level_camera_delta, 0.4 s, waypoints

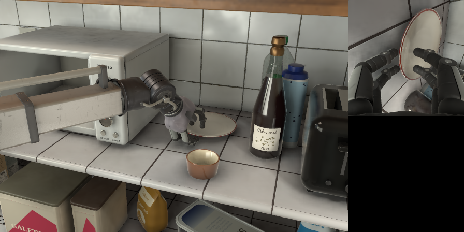R 59 449 907, 40 72 57, 41 -70 59, 26, tips 18 -21 146, 18 21 146, -18 21 146, -18 -21 146. Camera 478, 0 41 91, 100 -1 0

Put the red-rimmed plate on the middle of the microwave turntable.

R508501511499500500499i500501500m500500500r500500500
